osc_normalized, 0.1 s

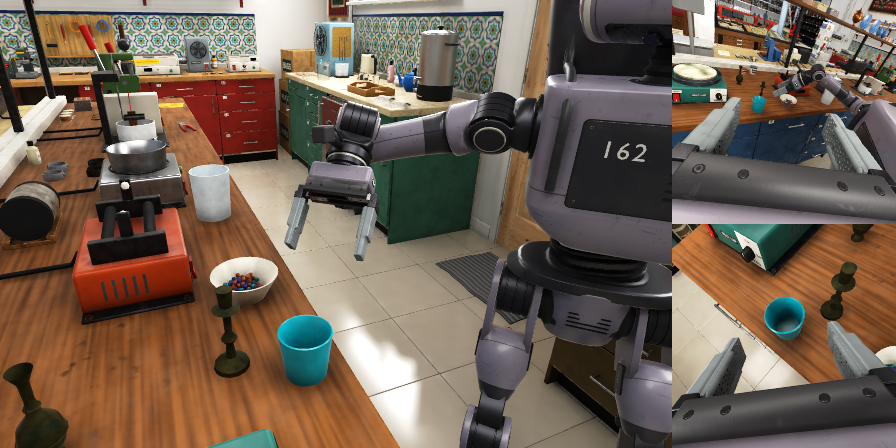R 423 -437 163, 72 4 -69, 6 -100 0, 94. L 311 86 375, 24 -97 -10, -96 -25 10, 94. Camera 941 -210 457, -84 -34 -42, -38 92 1

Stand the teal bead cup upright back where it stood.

done
